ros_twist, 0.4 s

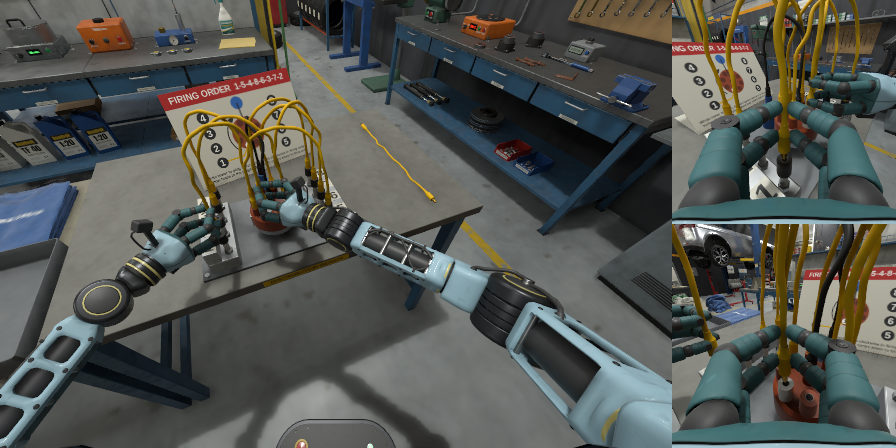R 582 170 180, 53 85 -2, 85 -53 -1, 3, tips 18 -10 130, 19 9 129, -19 13 130, -19 -12 130. L 506 272 182, 90 -43 -5, -43 -90 0, 3, tips 18 11 129, 19 -9 129, -19 -12 130, -19 13 130. Base. Head 0 49. Camera 131 2 589, 66 0 -75, 0 -100 0

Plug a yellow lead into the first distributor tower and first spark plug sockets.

right_twist: {linear: {x: 0.001, y: -0.002, z: -0.024}, angular: {x: 0.01, y: -0.01, z: 0.00}}
right_gripper: {position: 0.000}
right_thumb: {thumb_x: 0.000, thumb_y: 0.000, thumb_z: 0.000}
right_index: {index_x: 0.000, index_y: 0.000, index_z: 0.000}
right_middle: {middle_x: 0.000, middle_y: 0.000, middle_z: 0.000}
right_ring: {ring_x: 0.000, ring_y: 0.000, ring_z: 0.000}
left_twist: {linear: {x: 0.001, y: 0.001, z: -0.024}, angular: {x: 0.00, y: 0.00, z: 0.00}}
left_gripper: {position: 0.000}
left_thumb: {thumb_x: 0.000, thumb_y: 0.000, thumb_z: 0.000}
left_index: {index_x: 0.000, index_y: 0.000, index_z: 0.000}
left_middle: {middle_x: 0.000, middle_y: 0.000, middle_z: 0.000}
left_ring: {ring_x: 0.000, ring_y: 0.000, ring_z: 0.000}
cmd_vel: {linear: {x: 0.000, y: 0.000}, angular: {z: 0.000}}
head: {pan: 0.00, tilt: 0.00}
